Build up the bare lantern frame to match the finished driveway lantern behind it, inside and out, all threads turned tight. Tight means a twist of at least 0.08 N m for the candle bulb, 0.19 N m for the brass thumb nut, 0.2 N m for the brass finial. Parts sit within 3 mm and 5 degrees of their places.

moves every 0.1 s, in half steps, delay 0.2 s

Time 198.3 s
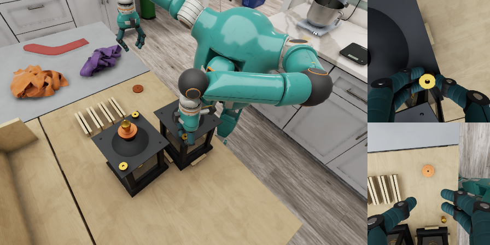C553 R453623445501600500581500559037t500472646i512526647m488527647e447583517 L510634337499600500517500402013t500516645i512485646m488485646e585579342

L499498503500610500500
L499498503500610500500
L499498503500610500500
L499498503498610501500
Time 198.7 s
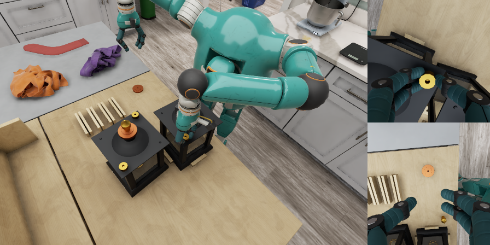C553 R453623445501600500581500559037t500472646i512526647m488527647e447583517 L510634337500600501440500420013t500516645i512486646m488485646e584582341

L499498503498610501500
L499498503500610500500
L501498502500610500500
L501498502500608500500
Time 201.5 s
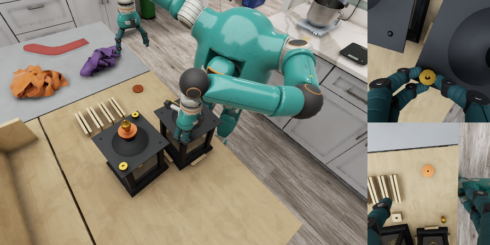C553 R453623445501600500581500559121t500429647i512567648m488568648e447583517 L511634338499600500554500584010t500515644i512482647m488494644e585589339

Rt500499500
hold
hold
R496520501t500504500i500496500m500496500 Lt500481491i500522490m500504498
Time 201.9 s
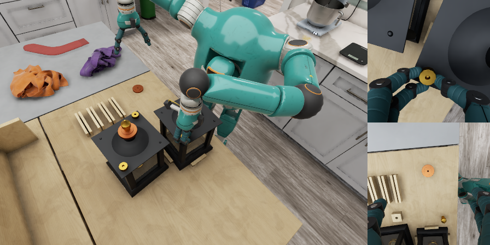C553 R453623445501600500581500559126t500425645i512574647m488574647e447583517 L511634338499600500554500584010t500515644i512482647m488494644e585589339

R497544503t500512500i500488500m500488500 L495496504t500493498i500508498m500501500
R494572507i500488500 Lt500501500i500499500m500499500
R491592505t500510499i500489499m500490499 L495492504t500502500i500498500m500498500
R491606505t500507500i500489500m500490500 L497474503500498500500t500503500i500497500m500497500
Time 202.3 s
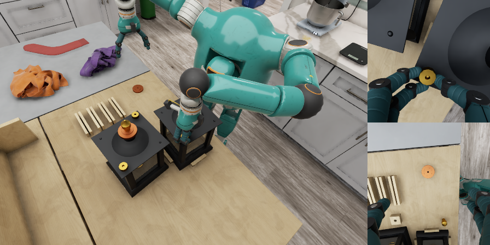C553 R453630445501600500581500559116t500433646i512566647m488566647e447584518 L511634338499600500554500584012t500516645i512481647m488493645e584589339

R492612507t500506500i500488500m500489500 L501456502500492500500t500504500i500497500m500496500
R492616507t500506500i500488500m500488500 L518456497500466500500t500513500i500490499m500481500
R494614507t500506500i500488498m500489500 L540470491500438500500t500520500i500483499m500473501
R495602504t500507500i500488493m500489496 L557484487500416500500m500476501
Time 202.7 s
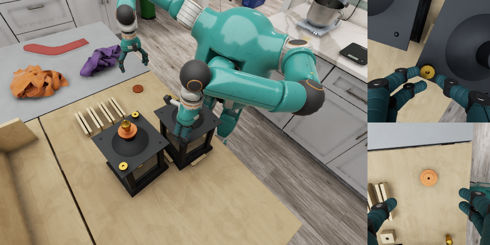C553 R451653446501600500581499559094t500442646i512552647m488554647e448586520 L511628338499600500549500587019t500520645i512478647m488489645e584587340

R495586504t500508500i500487488m500488491 L565494486502402499500t500510500m500485501
R497564503t500509499i500488486m500487485 L570498486502396499500i500496500
R498540501t500509496i500489490m500489487 L570496486500394500500i500499500e572484492
R500522500t500509492i500497495m500490492 L570496486500394500500e571480496
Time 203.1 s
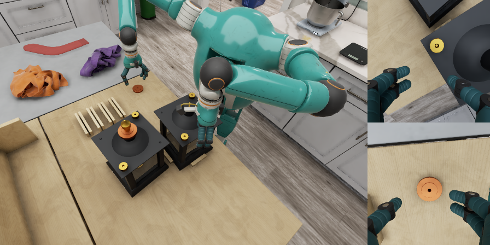C553 R450674447501600500581499559070t500450646i512536638m488538641e446585515 L524625335499600500487500599058t500538645i512462647m488464646e595584338

R500510500t500509489i500498498m500497497 L570496486500394500500
Rt500512487i500497499m500497499 L570498486502394499500
R500500500t500511491i500497500m500498500 L570496486502394499500
Rt500507498i500499500m500498500 L570498486500394500500
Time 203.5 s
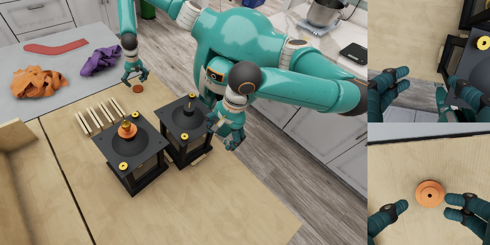C553 R450679447501600500581499559049t500462637i512529631m488528631e444584512 L539624332499600500420500560059t500538645i512462647m488463647e610581336

Rt500502503i500495498m500493498 L570496486500394500500
Rt500497501i500499500m500499500 L568496487502396499500e562484517
Rt500499497m500501500 L568498487502396499500
Rt500501497 L564496488499402498500
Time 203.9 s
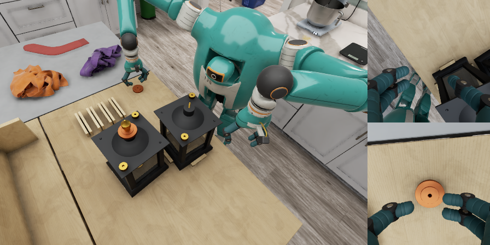C553 R450679447501600500581500559037t500471633i512525630m488524630e444584512 L554623329499600500401499485059t500538645i512462647m488463647e626579338

L558498489499412498500
Rt500503499 L543498490500432500500
L528498494500454500500
L516498496500474500500
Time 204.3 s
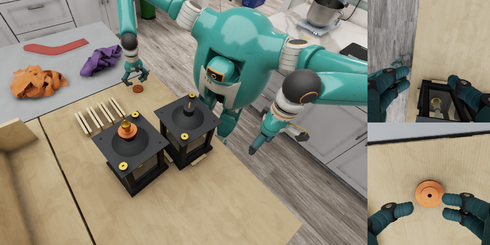C553 R450679447501600500581500559038t500471630i512526630m488526630e444584512 L567623326499600500433500426059t500538645i512462647m488463647e638577342

L508498499500488500500
L502500499
hold
hold
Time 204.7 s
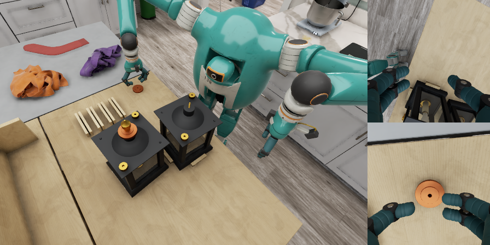C553 R450679447501600500581500559036t500473629i512526630m488527630e444584512 L570623326499600500447500415059t500538645i512462647m488463647e642577343

hold
R502514499
R504528499501498502500
R504534499
R503534497e486506480
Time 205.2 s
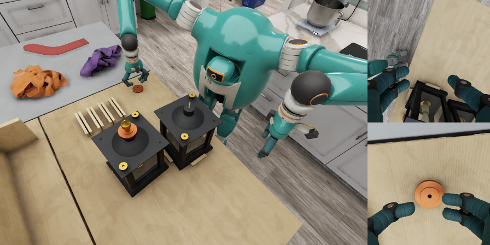C553 R450681447501600500581500559036t500473629i512526630m488527630e444584512 L570623326499600500447500415059t500538645i512462647m488463647e642577343

R502528499
R501520502
R499510498
R500506500
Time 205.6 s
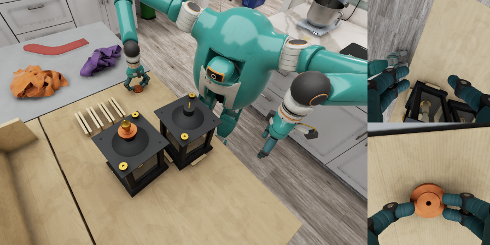C553 R450687447500600500581500559036t500473629i512526630m488527630e441585506 L570623326499600500447500415059t500538645i512462647m488463647e642577343

hold
hold
R500502500t500505500i500495500m500496500
hold
Rm500496501
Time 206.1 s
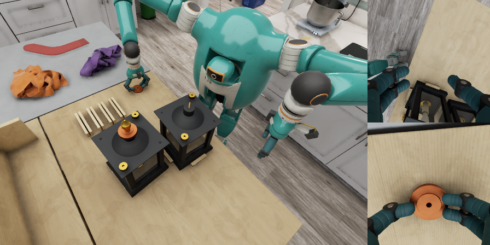C553 R450688447500600500581500559036t500473629i512526630m488526630e441585505 L570623326499600500447500415059t500538645i512462647m488463647e642577343

Rt500498501i500502501m500496501
Rm500496501
Rt500497500m500495500
Rm500495500
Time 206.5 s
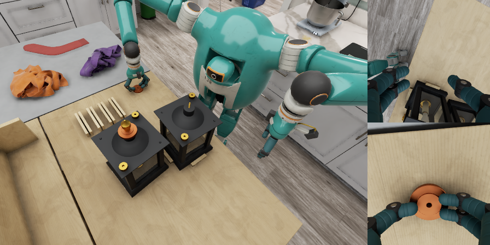C553 R450688447500600500581500559029t500476629i512522630m488522630e441585505 L570623326499600500447500415059t500538645i512462647m488463647e642577343

Rm500495500
Rt500503500i500499500m500499500
Rt500506499i500497499m500499499
Rt500507498i500496499m500498499
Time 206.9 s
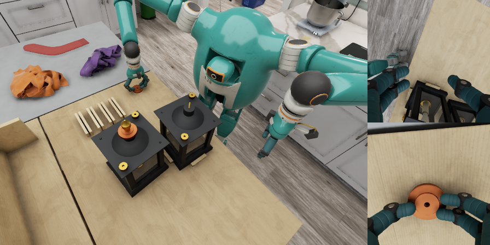C553 R451688447500600500581500559029t500474629i512523630m488517630e441585505 L570623326499600500447500415059t500538645i512462647m488463647e642577343

Rm500497498
Rt500506498i500497499m500494498
hold
hold
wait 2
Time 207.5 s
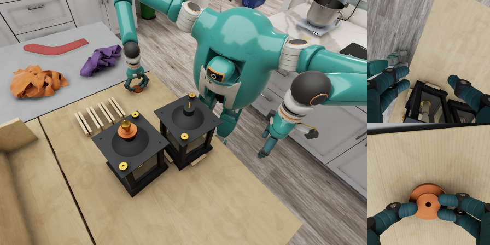C553 R450688447500600500581500559026t500476630i512520630m488519630e441585505 L570623326499600500447500415059t500538645i512462647m488463647e642577343

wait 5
R500498500
R500494500
R500486500
R502480499
R504468494
R510456486
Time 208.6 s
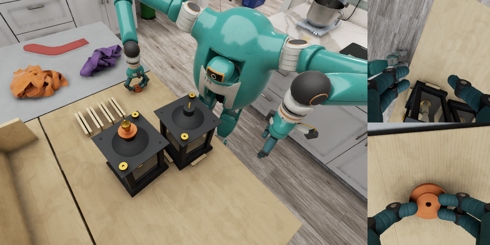C553 R450687447500600500581500559026t500476630i512520630m488519631e441585506 L570623326499600500447500415059t500538645i512462647m488463647e642577343

R525446465
R541442444499500498500
R554434428
R561426419
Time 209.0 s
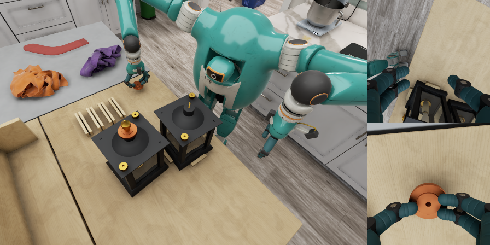C553 R453678443500600500581500559026t500476630i512520630m488519631e442583507 L570623326499600500447500415059t500538645i512462647m488463647e642577343

R562424416
R564424416
R564424416
R562422416e518452401
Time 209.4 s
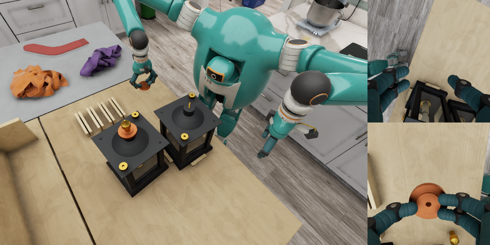C553 R465663426500600500580500560026t500476630i512520630m488519631e439578491 L570623326499600500447500415059t500538645i512462647m488463647e642577343

R562422416500498500500
R564424416
R564424416
R562424416
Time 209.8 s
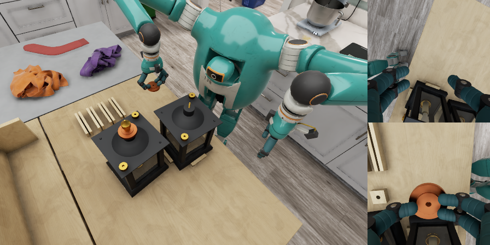C553 R479646408500600500580500560026t500476630i512520630m488519631e442568470 L570623326499600500447500415059t500538645i512462647m488463647e642577343

R562424416e551462421
R562424416e559462424
R564426416e565468424
R566432415e568476425
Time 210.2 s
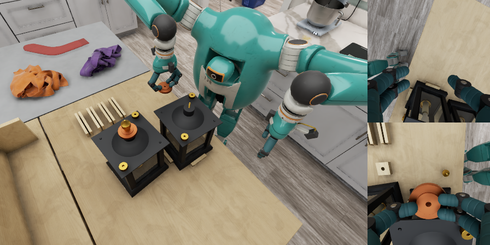C553 R492629390500600501580500560026t500476630i512520630m488519631e451560450 L570623326499600500447500415059t500538645i512462647m488463647e642577343

R563444418499498498500e569484429
R557458425
R542474443
R525496465
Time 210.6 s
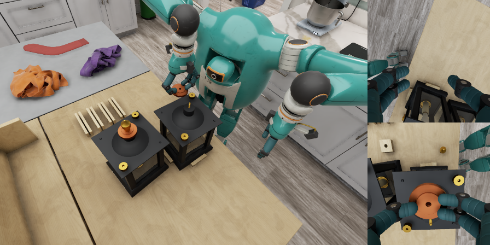C553 R506615372501600501579499561026t500476630i512520630m488519631e465554434 L570623326500600500447500415059t500538645i512462647m488463647e642577343

R511504483
R502506495498500501500
hold
hold
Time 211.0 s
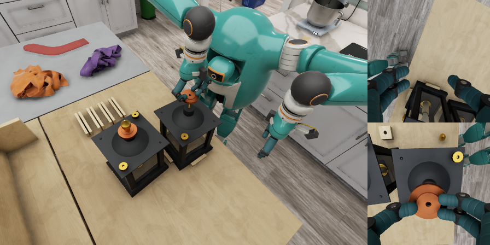C553 R513612363501600501579499561026t500476630i512520630m488519631e473555426 L570623326499600500447500415059t500538645i512462647m488463647e642577343

hold
R500514500497500499500
R503528501
R503528501
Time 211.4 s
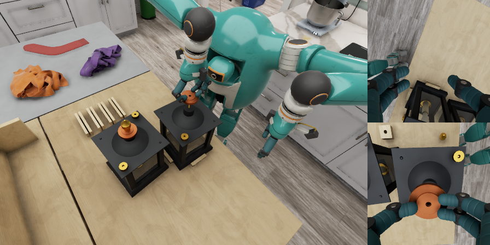C553 R513612363500600500579500561026t500476630i512520630m488519631e473555426 L570623326499600500447500415059t500538645i512462647m488463647e642577343

R503520501
R502518499
R500520500
R498524501
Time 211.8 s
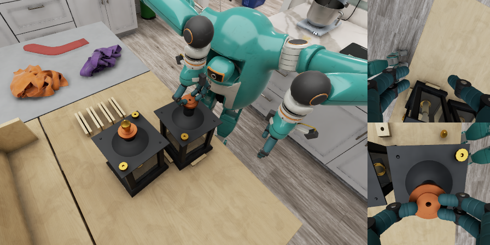C553 R513618363501600499579500561026t500476630i512520630m488519631e472556426 L570623326499600500447500415059t500538645i512462647m488463647e642577343

R498524501
R500520500
R500512500
hold
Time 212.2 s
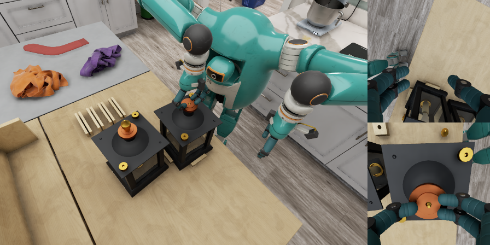C553 R513623363501600499579500561026t500476630i512520630m488519631e471558425 L570623326499600500447500415059t500538645i512462647m488463647e642577343

hold
Rt500504498i500498500m500495498
R500500500t500501499i500499500m500498499
Rt500499500i500501500m500501500
R500494500t500498500i500503500m500502500
R500476500t500496500i500504500m500504500
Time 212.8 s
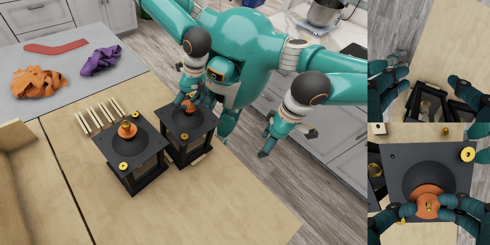C553 R513624363501600499579500561026t500476630i512520630m488519631e471559424 L570623326499600500447500415059t500538645i512462647m488463647e642577343

R500456500t500492500i500509500m500511500
R500446504498498501500t500492500i500509501m500511500
R497450510498496501500
R495468521500490500500
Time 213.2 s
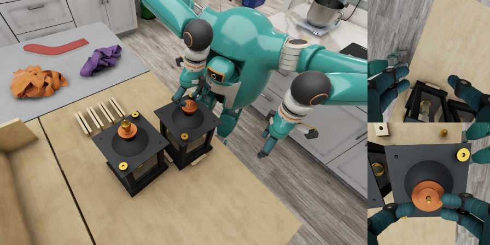C553 R513618363501600499579500561038t500471630i512526630m488525631e471557425 L570623326499600500447500415059t500538645i512462647m488463647e642577343

R491490531502484499500
R488502537500482500500
R490506540500480500500t500501500
R488512552500474500500
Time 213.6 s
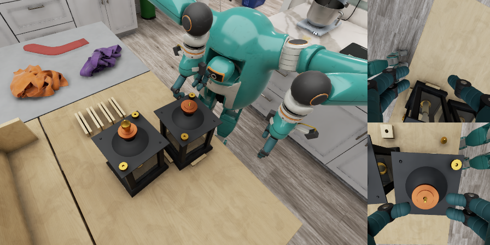C553 R512612368501600499573500568048t500467630i512531631m488531631e470554430 L570623326499600500447500415059t500538645i512462647m488463647e642577343

R482524565503468501500
R476540582503460501500
R474552594503454501500e444518562
R476556595502454499500e449520562
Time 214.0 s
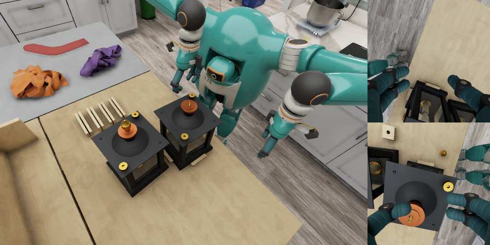C553 R508616381500600499557501582047t500467629i512531631m488532631e462555437 L570623326499600500447500415059t500538645i512462647m488463647e642577343

R477552586502460499500
R483542562503470501500
R489526538501480502500
R495514521500490500500
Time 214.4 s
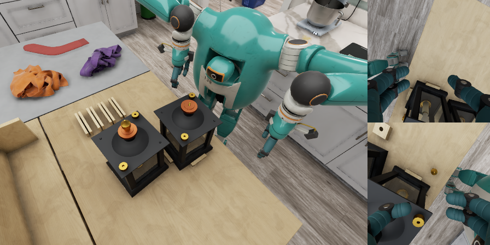C553 R503628400501600500529500596047t500468629i512531631m488532631e451560450 L570623326499600500447500415059t500538645i512462647m488463647e642577343

R497508510502496499500
R499502503502498499500
hold
R500500500
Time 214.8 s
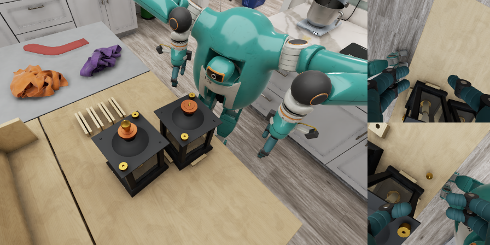C553 R502631404500600500522500598047t500468629i512531631m488532631e448562454 L570623326499600500447500415059t500538645i512462647m488463647e642577343

hold
Rt500499500
Rt500495505i500505505m500505505
Rt500486513i500519513m500518513
Rt500472517i500533516m500533516
Rt500466511i500536510m500536510
Rt500474504m500524503
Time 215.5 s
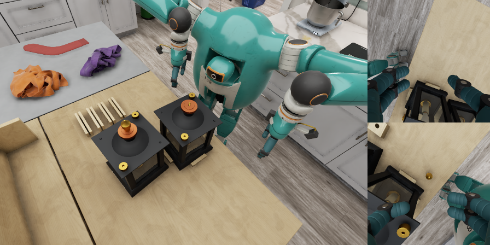C553 R502631404500600500522500598058t500462635i512538636m488538637e448562454 L570623326499600500447500415059t500538645i512462647m488463647e642577343

Rt500484499m500511500
Rt500493499i500503500m500503500
Rm500501500
R500502500t500504500i500495500m500496500
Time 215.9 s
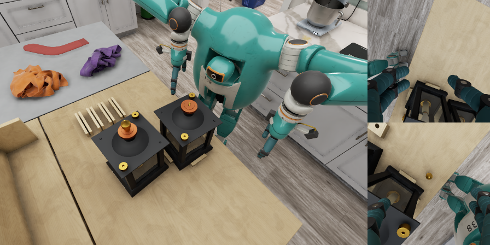C553 R502631404500600500522500598126t500426646i512574646m488574647e448562454 L570623326499600500447500415059t500538645i512462647m488463647e642577343

R500514500t500512500i500488500m500488500
R500526500t500512500i500488500
R500534500t500510499i500489499m500490499
R500538500t500507500i500489500m500490500
R500550500t500505500i500488500m500489500
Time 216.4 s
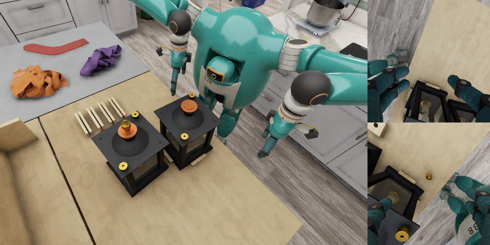C553 R502634404500600500522500598111t500435646i512563647m488564647e448563453 L570623326499600500447500415059t500538645i512462647m488463647e642577343

R500566500t500505500i500488500m500488500e497522480
R500582500t500506500i500488500m500489500
R500592500t500507500i500488500m500489500
R501598502t500508500i500488500m500488500 L500502500
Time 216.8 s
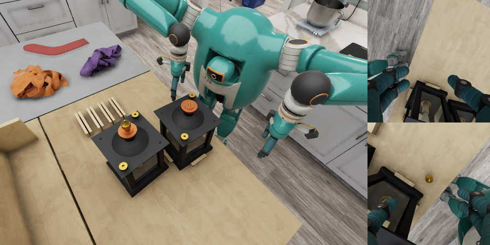C553 R502645404501600501522499598091t500443646i512550647m488552647e447567450 L570623326499600500447500415059t500538645i512462647m488463647e642577343

R500588500t500509500i500488500m500488500
R500568500498500501500t500509500i500495500m500490500
R500548500t500509500i500495500m500495500e502522482
R501528502t500509500m500496500
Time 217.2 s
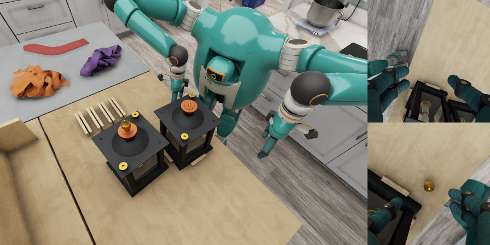C553 R502665404501600501522499598069t500452646i512536647m488538647e445578442 L570623326499600500447500415059t500538645i512462647m488463647e642577343

R500512500i500499500m500499500
Rt500503499i500496499m500495499
Rt500503500i500499500m500499500
Rt500502500i500498500m500498500
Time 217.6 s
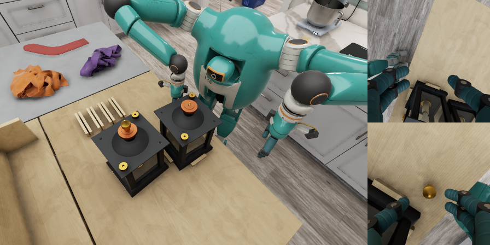C553 R502672404500600500522500598054t500462646i512532647m488533647e445581440 L570623326499600500447500415059t500538645i512462647m488463647e642576343

Rt500506499i500497499m500497499
R500502500t500505500i500497500m500496500
R502516499t500505500i500496500m500495500
R503534501t500504501i500496501
R503542501t500505500i500496500m500495500
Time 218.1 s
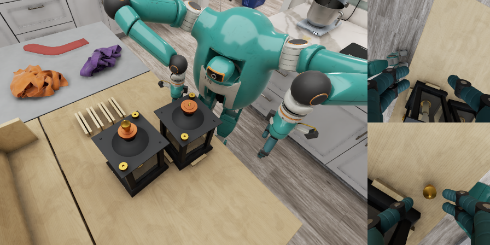C553 R502672404500600500522500598043t500468645i512529646m488528646e445581440 L570623326499600500447500415059t500538645i512462647m488463647e642577343

R500540500501498502500t500505500i500496500m500495500
R500530500t500506500i500495500m500495500
R500518500500500500500t500505500m500495500
Rt500505500i500495500m500495500
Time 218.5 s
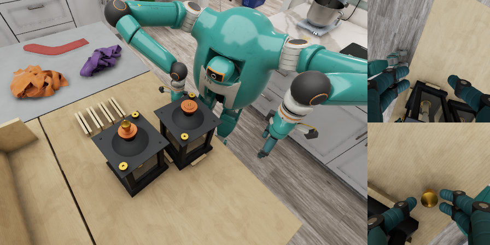C553 R503681404500600500521500598033t500473646i512524646m488523646e445587436 L570623326499600500447500415059t500538645i512462647m488463647e642577343

Rt500505500i500495500m500495500
R500500500t500505500i500495500m500495500
Rt500501500i500495500m500500501
Rt500504498i500497499m500497499
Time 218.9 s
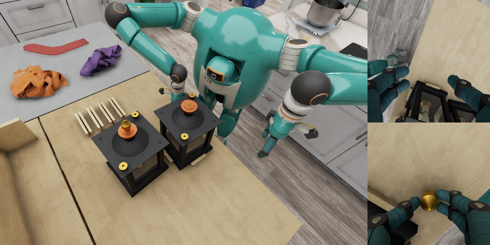C553 R503682404500600500521500598022t500479646i512519647m488518647e445589436 L570623326499600500447500415059t500538645i512462647m488463647e642577343

Rt500512495i500492497m500491496
Rt500520492i500487495m500485494
Rt500516494i500489496m500489496
Rm500489496
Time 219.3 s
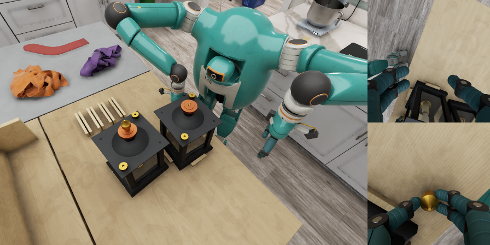C553 R503682404500600500521500598020t500480645i512518646m488517646e445589436 L570623326499600500447500415059t500538645i512462647m488463647e642577343

Ri500488496m500488496
R500498500t500515494
R500494500t500516494
R500486500i500487495m500487495
R500468500t500517493
R499450498e501462515
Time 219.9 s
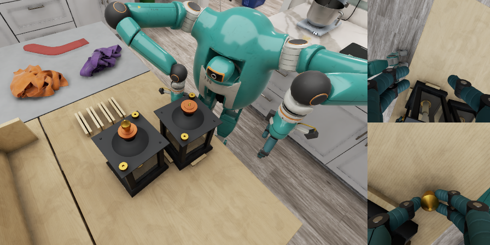C553 R503682404500600500521500598019t500481645i512518646m488517646e445588436 L570623326499600500447500415059t500538645i512462647m488463647e642577343

R499422498500498500500t500518492i500486494m500486494e503444525
R501396497500494500500t500520492i500484494m500484494e503434535
R501378497500492500500t500520491e506432543
R500378496502490499500e508438542
